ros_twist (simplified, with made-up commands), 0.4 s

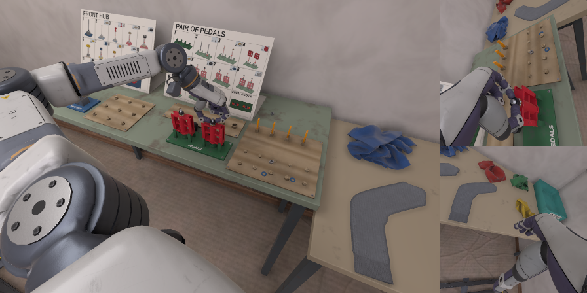R 425 -441 254, 0 0 -100, 100 0 0, 96, tips 15 -12 123, 21 106 124, 4 106 125, -13 107 122, -28 104 102. L 440 457 106, 0 1 -100, -75 66 1, 5, tips 18 -33 107, 18 -60 108, 7 -45 63, -10 -42 56, -22 -42 51. Base. Head 47 46. Camera 104 59 534, 47 51 -72, 74 -68 0

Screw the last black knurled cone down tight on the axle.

right_twist: {linear: {x: 0.000, y: 0.000, z: 0.000}, angular: {x: 0.00, y: 0.00, z: 0.00}}
right_gripper: {position: 0.096}
right_thumb: {thumb_x: 0.000, thumb_y: 0.000, thumb_z: 0.000}
right_index: {index_x: 0.000, index_y: 0.000, index_z: 0.000}
right_middle: {middle_x: 0.000, middle_y: 0.000, middle_z: 0.000}
right_ring: {ring_x: 0.000, ring_y: 0.000, ring_z: 0.000}
right_little: {little_x: 0.000, little_y: 0.000, little_z: 0.000}
left_twist: {linear: {x: 0.000, y: -0.005, z: 0.000}, angular: {x: 0.00, y: -0.01, z: -1.97}}
left_gripper: {position: 0.000}
left_thumb: {thumb_x: 0.000, thumb_y: 0.000, thumb_z: 0.000}
left_index: {index_x: 0.000, index_y: 0.000, index_z: 0.000}
left_middle: {middle_x: 0.000, middle_y: 0.000, middle_z: 0.000}
left_ring: {ring_x: 0.000, ring_y: 0.000, ring_z: 0.000}
left_little: {little_x: 0.000, little_y: 0.000, little_z: 0.000}
cmd_vel: {linear: {x: 0.000, y: 0.000}, angular: {z: 0.000}}
head: {pan: 0.00, tilt: 0.00}
